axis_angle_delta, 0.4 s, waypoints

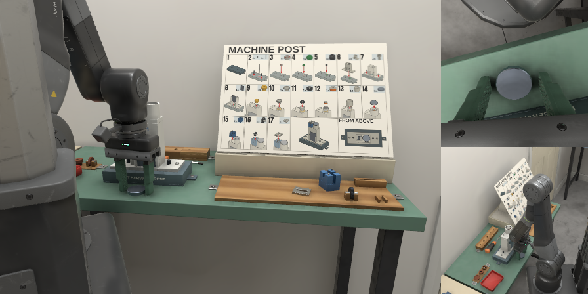R 192 -187 14, 0 0 -100, 66 75 0, 56. Camera -490 -96 303, 88 -39 -28, -40 -91 -1

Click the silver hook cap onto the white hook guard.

position: 0.0 0.0 0.0; rotation: 0.24 0.12 0.96 0.2; gripper: 3.2
